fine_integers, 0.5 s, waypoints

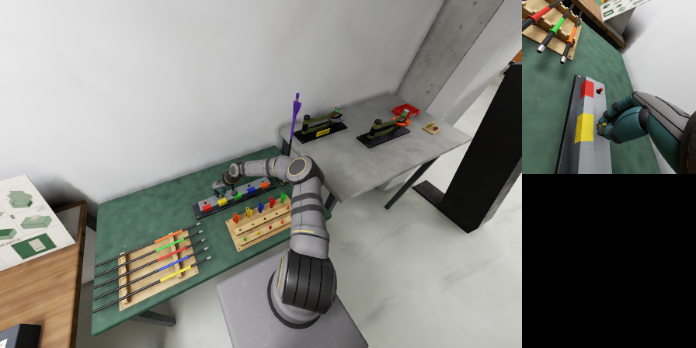R 571 70 48, 0 0 -100, 56 83 0, 0, tips 13 33 104, 20 46 105, 6 41 105. Base. Camera 10 125 825, 59 -28 -76, -43 -90 0
57052,7022,4777,-9248,-30015,-9,0,1305,3257,10440,2000,4586,10536,573,4137,10521,0,0,0

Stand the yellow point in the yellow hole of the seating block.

57050,7033,4788,-9248,-30015,-8,463,1295,2879,10483,2040,4946,10583,574,4452,10520,4,0,0
